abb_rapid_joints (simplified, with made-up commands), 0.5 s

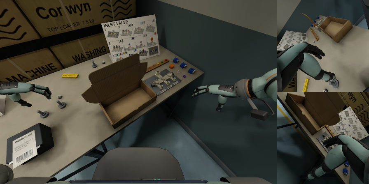R joints -12 94 19 138 110 -60 17, 327 -278 1052, 0 -1 -100, 71 71 0, 81, tips 12 -10 103, 18 90 104, 4 89 105. L joints 51 126 -65 122 162 -50 -56, 323 402 1066, 1 0 -100, -57 82 0, 55, tips 13 -5 105, 18 -73 106, 3 -74 105. Torso joints 291. Base. Head 0 49. Camera 109 3 1411, 60 0 -80, 0 -100 0
T_ROB_R: MoveAbsJ [-12.2,94.0,18.9,138.3,110.1,-60.4,17.4], v10, fine, tool0;
T_ROB_R: g_MoveTo 80.6;
T_ROB_R: Set_thumb [12.5,-10.5,102.9];
T_ROB_R: Set_index [18.2,89.6,103.9];
T_ROB_R: Set_middle [3.8,89.4,105.2];
T_ROB_L: MoveAbsJ [50.6,126.2,-65.4,121.7,162.2,-50.5,-56.1], v10, fine, tool0;
T_ROB_L: g_MoveTo 55.5;
T_ROB_L: Set_thumb [12.8,-5.3,104.7];
T_ROB_L: Set_index [17.6,-73.1,105.6];
T_ROB_L: Set_middle [3.1,-73.7,105.5];
Set_torso [291.0];
Set_base [0.0,0.0,0.0];
Set_head [0.0,48.8];

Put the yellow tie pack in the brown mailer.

T_ROB_R: MoveAbsJ [-11.7,94.4,18.2,138.2,110.0,-59.9,17.4], v20, fine, tool0;
T_ROB_R: Set_thumb [12.5,-10.6,102.8];
T_ROB_R: Set_middle [3.7,89.6,105.2];
T_ROB_L: MoveAbsJ [50.5,126.0,-65.4,121.5,162.1,-50.4,-56.1], v20, fine, tool0;
T_ROB_L: Set_thumb [12.8,-5.9,104.7];
T_ROB_L: Set_index [17.8,-73.0,105.3];
T_ROB_L: Set_middle [3.2,-73.0,105.2];
Set_base [1.3,0.9,-0.5];
